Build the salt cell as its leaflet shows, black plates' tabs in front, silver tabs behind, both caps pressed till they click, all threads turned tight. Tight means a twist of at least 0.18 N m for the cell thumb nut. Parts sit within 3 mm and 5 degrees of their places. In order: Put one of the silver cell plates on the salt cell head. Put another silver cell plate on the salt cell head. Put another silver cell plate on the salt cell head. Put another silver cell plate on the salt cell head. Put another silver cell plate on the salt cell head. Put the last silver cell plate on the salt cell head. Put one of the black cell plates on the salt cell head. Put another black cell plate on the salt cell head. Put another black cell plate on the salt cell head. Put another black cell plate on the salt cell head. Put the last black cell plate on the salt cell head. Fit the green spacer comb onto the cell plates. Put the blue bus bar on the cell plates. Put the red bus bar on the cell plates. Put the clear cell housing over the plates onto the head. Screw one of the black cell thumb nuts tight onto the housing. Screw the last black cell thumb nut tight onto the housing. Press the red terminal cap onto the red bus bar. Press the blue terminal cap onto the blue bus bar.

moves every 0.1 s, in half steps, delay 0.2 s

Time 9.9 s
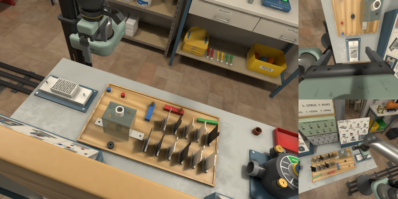C554 R463615380500600500471500404110e450551469

hold
B504500500
B514500500
B528500500
B540499500
B550499500
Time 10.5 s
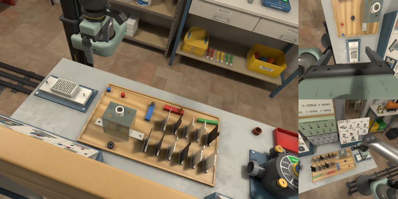C554 R466615379500600500471500404110e452551468

B557500500
B560499500
B559499500
B555499501
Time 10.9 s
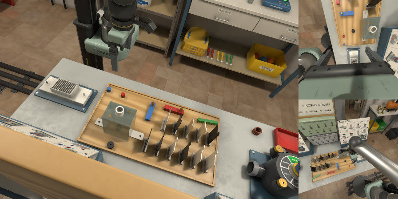C554 R489615372500600500471500404110e472551462

B548499501
B539500500
B527500500
B513499500
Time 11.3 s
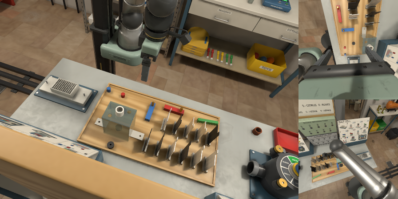C554 R511616364500600500471500404110e496551454

hold
hold
hold
hold
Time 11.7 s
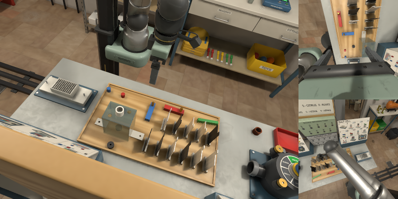C554 R516615363500600500471500404110e503551452

hold
hold
hold
R500502500e500492500
Re500482498
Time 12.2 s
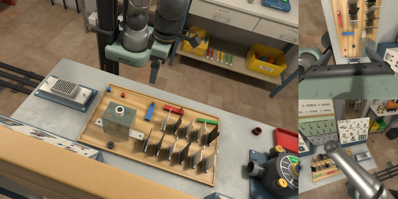C554 R516615363500600500471500404110e503551452

Re500474498
Re501470496
Re501466496
Re503464494
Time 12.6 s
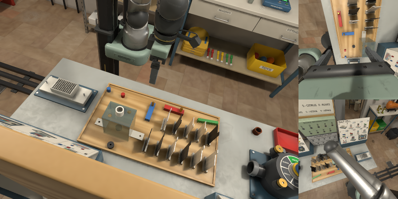C554 R516615363500600500471500404110e503548452

Re503464494
Re501466494
Re501472494
R500498500e501478496
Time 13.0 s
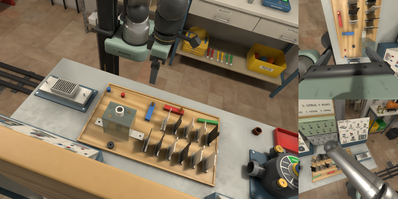C554 R516616363500600500471500404110e503540451

Re500484498
hold
hold
hold
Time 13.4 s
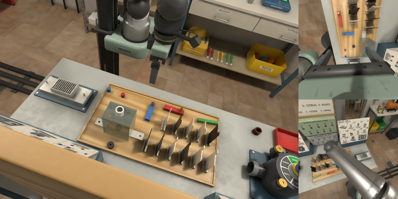C554 R516615363500600500471500404110e503535450

hold
R503506496500490500460
R509514491500478500460
R516528484500460500460
R523540477500442500460
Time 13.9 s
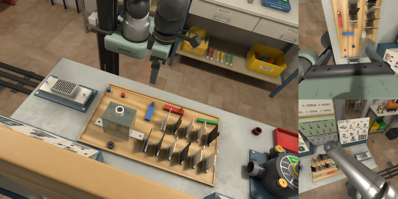C554 R516616363500600500474500403098e503535449

R528548474500432500460
R530552472500426500488
R530554472498422500500
R530554470498424500500
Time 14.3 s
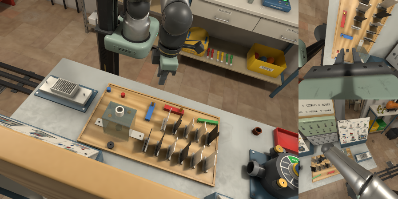C554 R521624358500600501515501401025e505538442

R532554470500424500500
R532556470500422500500
R528560474498426500500
R526562475498432500500
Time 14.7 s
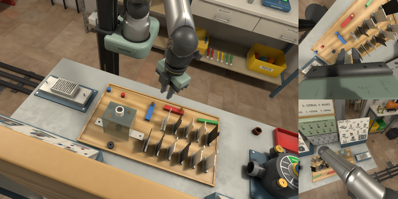C554 R528636351500600500568501427022e506543432

R521556483500452500500
R512546490500474498500
R503526496
R500510500498498500500
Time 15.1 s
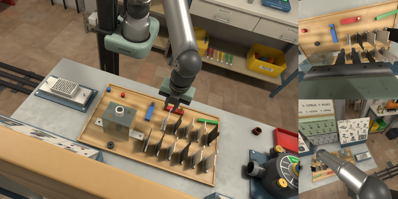C554 R534650346499600500595501467022e507550422

hold
hold
hold
hold
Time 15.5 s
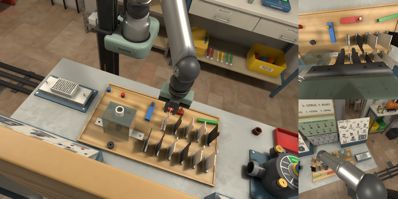C554 R534653346500600500596500472022e507551421

R500508500
R500518498
R498526498
R498530500
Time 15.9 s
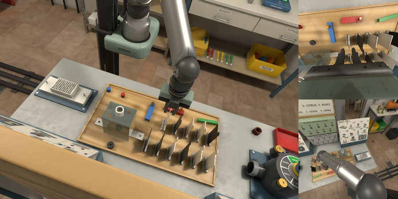C554 R534654346500600500596500472022e507551420

R500532500
R500530500
R500526500
R500518500
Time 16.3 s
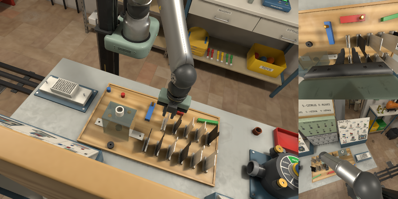C554 R534661346500600500596500472022e508553418

R500510500
hold
hold
hold
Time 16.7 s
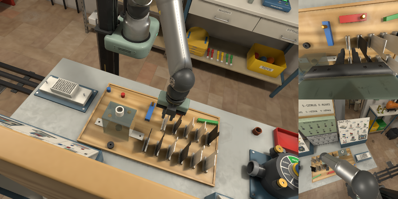C554 R534665346500600500596500472022e508555416

R500500500500500500478
hold
hold
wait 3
R500494500
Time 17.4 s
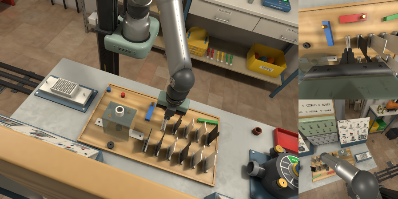C554 R534665346500600500596500472001e508555416

R500482500
R500468502
R500460502
R487454504500510500500
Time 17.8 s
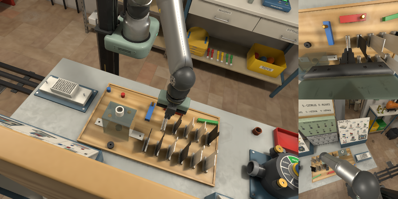C554 R534662346500600500596500472001e508554417

R466450511502526500500
R439454520502546500500
R413470528500564500500
R401484532500574500500
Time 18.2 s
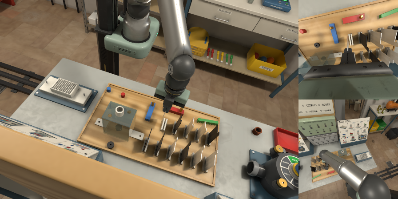C554 R529652348500600500591500459001e506550422

R398492534502576500500
R398494534502576500500
R396494534502576502500
R396494534502576502500
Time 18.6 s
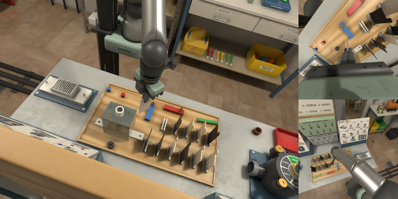C554 R507648355500600501554500416001e501543431

R399496532502576500500
R398496534502576500500
R396494534500576500500
R398496534500576500500
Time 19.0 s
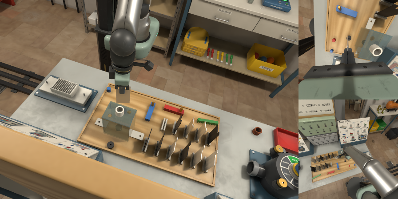C554 R484647362500600501498501400001e497540436

R398494534502576500500
R398494534502576500500
R398496534502576500500
R396496534500576500500
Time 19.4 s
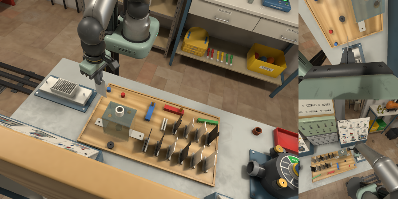C554 R461646370501600501442502419001e492539439

R397494532500576500500
R398494534500576500500
R398496534500576500500
R402500533500572500500
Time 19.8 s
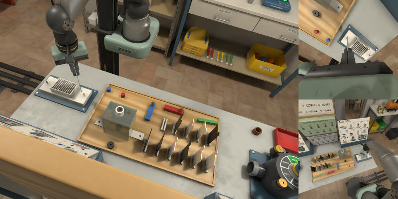C554 R438645378502600500406502465001e487540438

R409508532502568500500
R426516524500554500500
R454524514500534500500
R477524509500518500500
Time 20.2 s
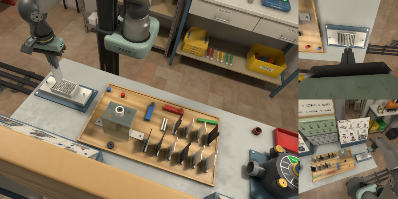C554 R417646385503600500402503519001e480543433

R492514503
R498506500
hold
hold
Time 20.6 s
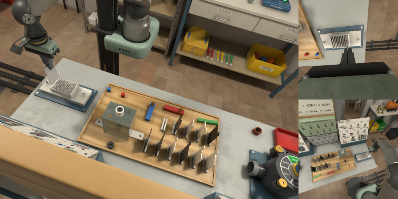C554 R412650386503600499405503531001e477546430

hold
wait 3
R502504500
R502508500
R502510500
